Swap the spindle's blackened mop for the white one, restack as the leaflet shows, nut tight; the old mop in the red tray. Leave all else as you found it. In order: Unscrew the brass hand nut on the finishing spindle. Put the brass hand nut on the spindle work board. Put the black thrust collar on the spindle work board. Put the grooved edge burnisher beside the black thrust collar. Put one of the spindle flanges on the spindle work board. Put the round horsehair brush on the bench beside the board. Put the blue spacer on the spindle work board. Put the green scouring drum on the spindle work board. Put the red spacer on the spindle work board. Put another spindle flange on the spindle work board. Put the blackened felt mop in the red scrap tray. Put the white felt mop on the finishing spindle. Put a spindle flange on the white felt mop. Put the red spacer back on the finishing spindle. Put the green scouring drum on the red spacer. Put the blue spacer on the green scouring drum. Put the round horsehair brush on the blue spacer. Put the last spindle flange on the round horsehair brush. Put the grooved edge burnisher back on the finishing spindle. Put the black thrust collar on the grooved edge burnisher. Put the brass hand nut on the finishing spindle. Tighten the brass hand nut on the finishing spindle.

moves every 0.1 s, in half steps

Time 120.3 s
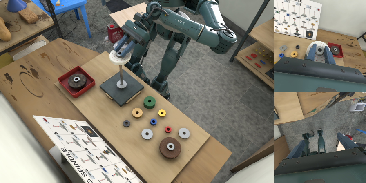C556 R449653495500600500425500566110e423612564 L484650398437550441431500573027e589641408

L500506500
hold
hold
hold
L500502500
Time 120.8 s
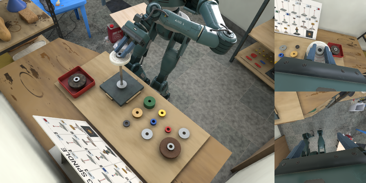C556 R449653495500600500425500566110e423612564 L484651398437550441431500573027e589641408

L500506500
L500510500
L502512500
L502512500
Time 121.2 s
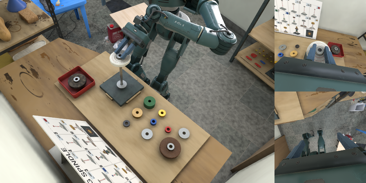C556 R449653495500600500425500566110e423612564 L484654398437550441431500573027e589642409

L500508500
L500506500
hold
L500500500500500500500
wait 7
L498502500500500498500
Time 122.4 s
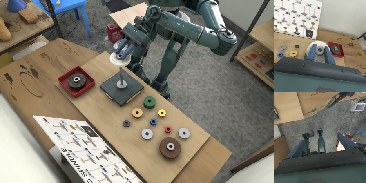C556 R449653495500600500425500566110e423612564 L484654398437550441431500573027e590642409

hold
L498504500
hold
hold
L502500500
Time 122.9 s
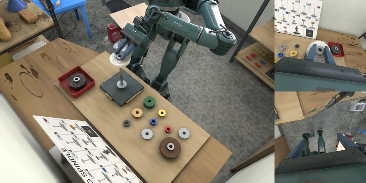C556 R449653495500600500425500566110e423612564 L484654398437550441431500573027e589642409

L500502500
L500504500
L500502500
hold
hold
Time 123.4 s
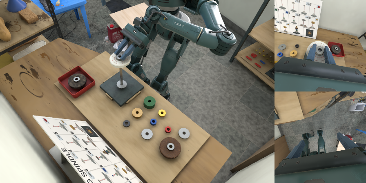C556 R449653495500600500425500566110e423612564 L484655398437550441431500573027e589642409

L500522500
L500550500
L500580500
L500596500
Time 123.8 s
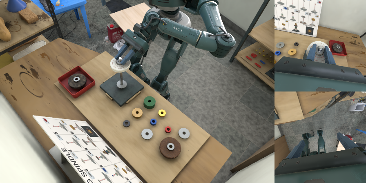C556 R449653495500600500425500566110e423612564 L484664398437550441431500573027e590647409

L502606500
L502606500
L500596502
L500580502
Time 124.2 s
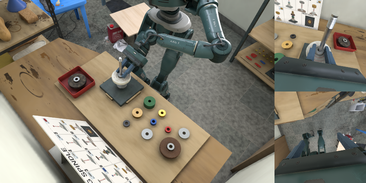C556 R449653495500600500425500566110e423612564 L484686398437550440431500573028e592657411

L500556502
L502534500
L500514500
hold
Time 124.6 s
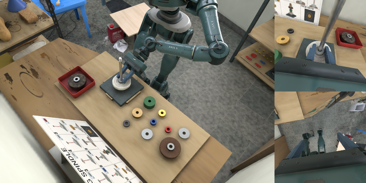C556 R449653495500600500425500566110e423612564 L484694398437550440431500573029e592661412

hold
L500504500500500500506
hold
hold
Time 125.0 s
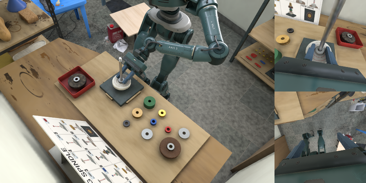C556 R449653495500600500425500566110e423612564 L484695398437550440431500573035e592661412

hold
L504498500500500500517
L519492510
L538486518500500500528
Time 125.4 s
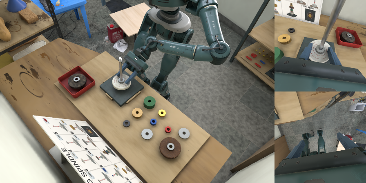C556 R449653495500600500425500566110e423612564 L486694399437550440431500573052e593661412

L557486512500498500500
L569488493500496500500
L574494464500492500500
L575500438500490500500
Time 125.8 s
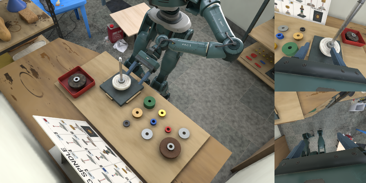C556 R449653495500600500425500566110e423612564 L501692396439550438428500570071e606657414

L575506426500488500500
L575510422500488500500
L575516424500488498500
L575518424500488498500
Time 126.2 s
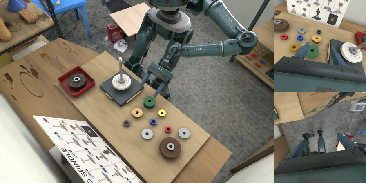C556 R449653495500600500425500566110e423612564 L518695380445550433423500563071e620652419

L575520422500488500500
L575520422500490500500
L575520424500490500500
L573518425500488500500
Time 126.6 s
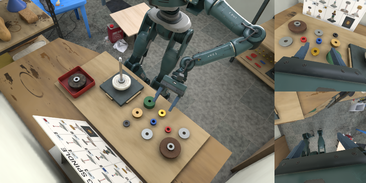C556 R449653495500600500425500566110e423612564 L532698365450550429418500558071e628648424

L573518423500488500500
L575520424500488500500
L575520426500488500500
L572518427500488500500
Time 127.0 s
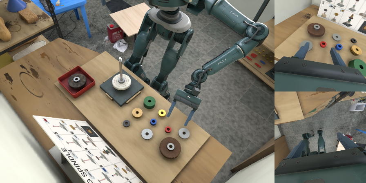C556 R449653495500600500425500566110e423612564 L549703347457550425413500550071e631647426

L559514440500490500500
L541510458
L521506478
L507504493500498498500
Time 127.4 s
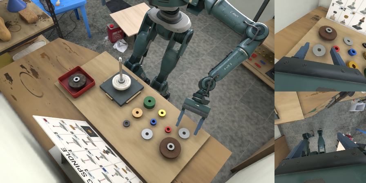C556 R449653495500600500425500566110e423612564 L557705339459550423412500547071e632647426

hold
hold
L496508496500500500488
L495518491
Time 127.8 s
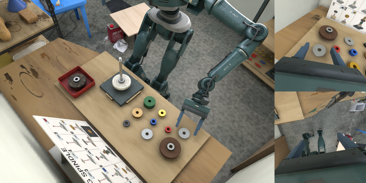C556 R449653495500600500425500566110e423612564 L556706339460550423411500546067e631647426

L493522489
L495518489
L497510494
L500504498
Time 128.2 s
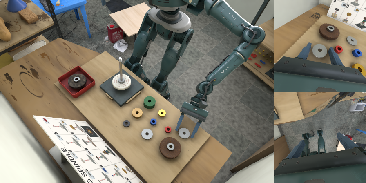C556 R449653495500600500425500566110e423612564 L556709337460550423411500546059e629649424

hold
L498500500500500500480
hold
L500500500
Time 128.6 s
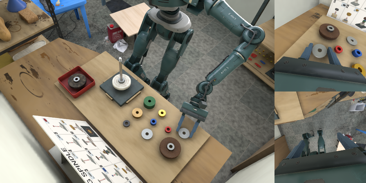C556 R449653495500600500425500566110e423612564 L555709337460550423411500546049e628650424

hold
L500496502
L495476506
L487452513
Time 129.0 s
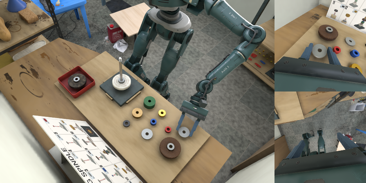C556 R449653495500600500425500566110e423612564 L555707337460550423411500546049e629649425

L464436530500506500500
L443432546500510500500
L431432557500512500500
L429436561500512502500
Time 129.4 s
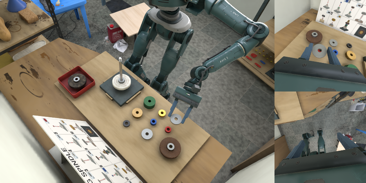C556 R449653495500600500425500566110e423612564 L545694346456551426414500551049e631646425

L429436561500512502500e491490491
L427438562500512500500e483490486
L427436562500512500500
L427438562500512500500
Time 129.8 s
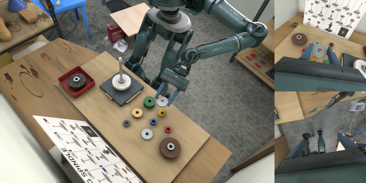C556 R449653495500600500425500566110e423612564 L527678361449550430420500559049e628644423

L429438561500510500500
L427436560500510500500
L427436560500512502500
L429436561500512502500
